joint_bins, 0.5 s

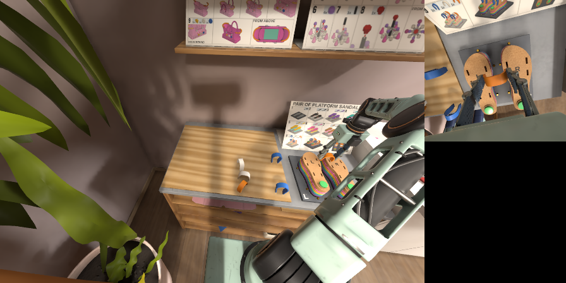R joints 49 53 20 66 -17 64 -32, 526 -389 139, 1 1 -100, 5 -100 -1, 60. Torso joints 377. Base. Camera 0 144 715, 69 8 -72, 12 -99 0

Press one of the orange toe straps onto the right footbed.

126 167 123 53 129 161 114 95 128 128 128 128
